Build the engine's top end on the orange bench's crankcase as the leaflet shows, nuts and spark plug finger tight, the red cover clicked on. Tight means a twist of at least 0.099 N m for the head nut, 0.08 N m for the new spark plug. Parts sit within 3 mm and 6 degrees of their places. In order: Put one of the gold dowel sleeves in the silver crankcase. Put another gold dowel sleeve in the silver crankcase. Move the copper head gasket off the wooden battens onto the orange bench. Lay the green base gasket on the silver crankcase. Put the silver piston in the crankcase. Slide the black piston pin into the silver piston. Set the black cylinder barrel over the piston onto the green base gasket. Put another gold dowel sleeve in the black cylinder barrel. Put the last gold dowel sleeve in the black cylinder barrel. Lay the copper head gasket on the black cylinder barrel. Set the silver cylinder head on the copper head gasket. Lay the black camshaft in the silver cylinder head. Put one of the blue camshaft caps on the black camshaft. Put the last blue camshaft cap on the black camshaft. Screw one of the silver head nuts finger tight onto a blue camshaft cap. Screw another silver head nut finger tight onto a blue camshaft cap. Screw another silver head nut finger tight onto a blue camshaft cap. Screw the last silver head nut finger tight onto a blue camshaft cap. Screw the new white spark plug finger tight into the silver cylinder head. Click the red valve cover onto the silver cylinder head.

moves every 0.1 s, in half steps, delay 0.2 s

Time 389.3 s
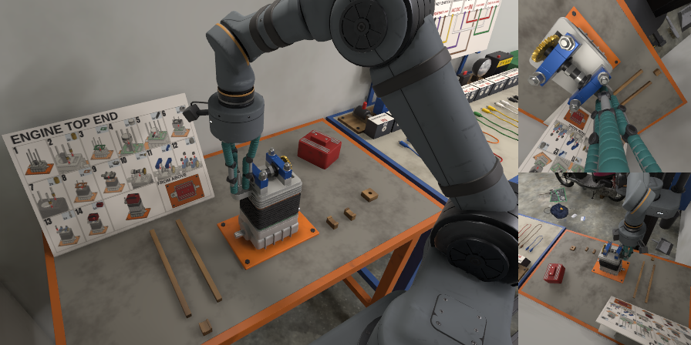C540 R493619383500600500550500413020e536525348

hold
R500496500
R502488501
R501472503
R501458503
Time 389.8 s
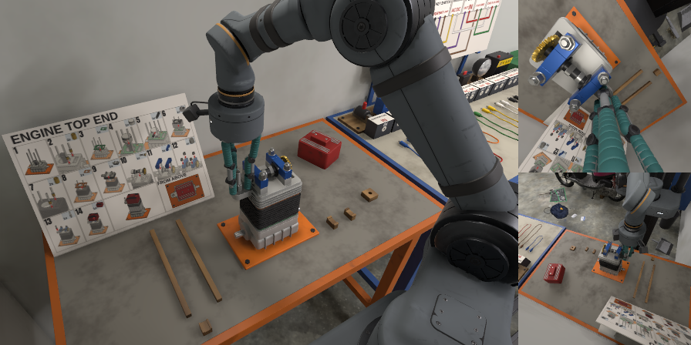C540 R493619383500600500550500413025e536525348

R500446500
R500440500
R500450500
R500468500
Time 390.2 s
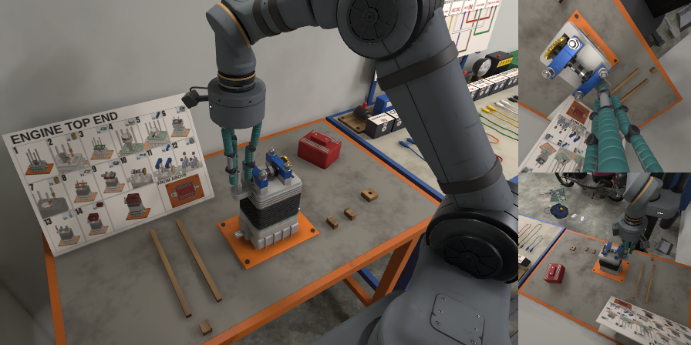C540 R493612384499600500550500413025e538522347

R500486500
hold
hold
R500500500
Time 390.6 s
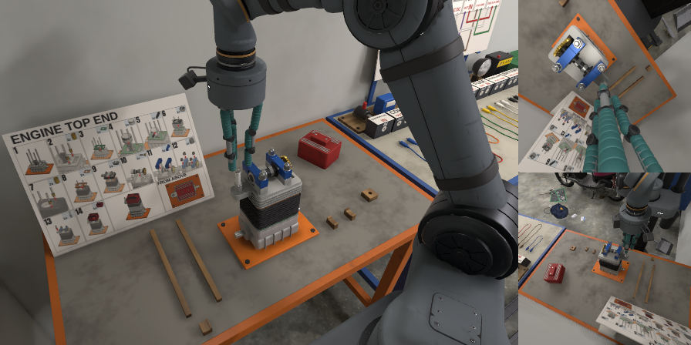C540 R493603383499600500550500413025e538520346

hold
B500495500
B500485500
B501473500
B501463500
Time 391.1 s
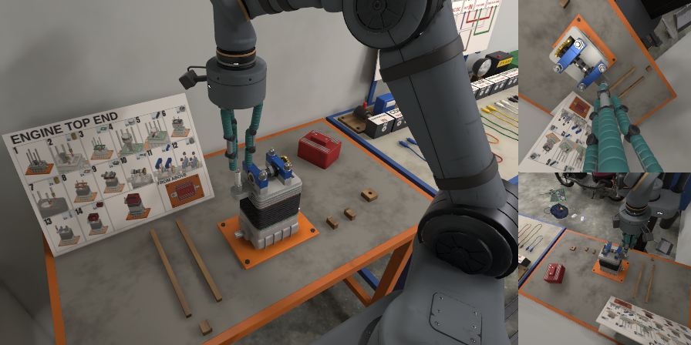C540 R494603384500600500550500413025e539520347

B500454500
B500447500
B500440500
B501436500
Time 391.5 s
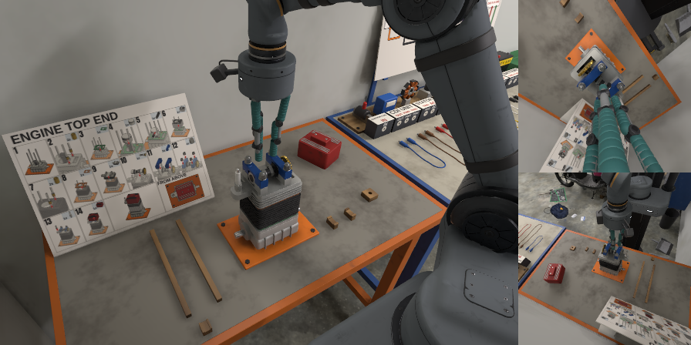C540 R506603392500600500550500413025e551520354

B501433500
B500433500
B500434500
B501437500
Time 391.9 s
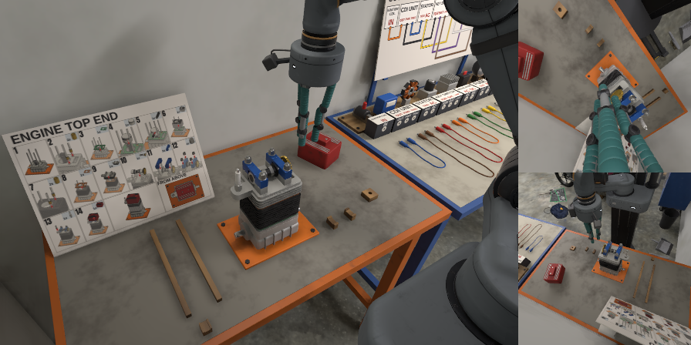C540 R533603408500600500550500413025e575520369

B501441500
B500447500
B500455500
B500464500
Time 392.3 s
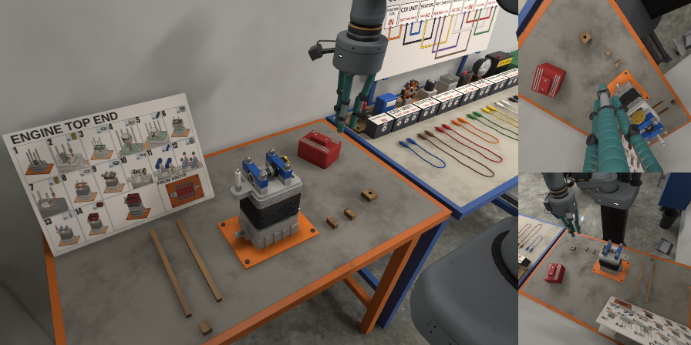C540 R556603422499600500550500413025e598520383

B500474500
B501485500
hold
hold
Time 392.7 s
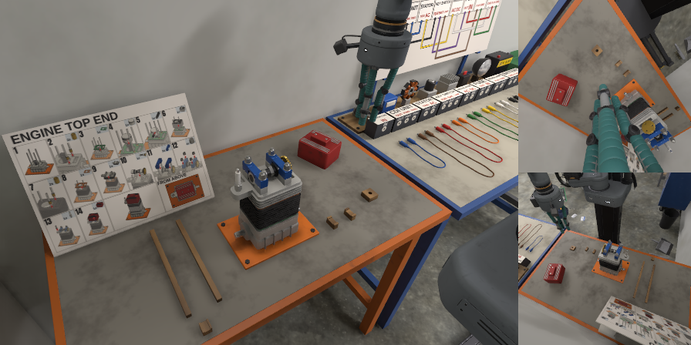C540 R568603428499600500550500413025e613520391

hold
hold
hold
R497510512500506500533
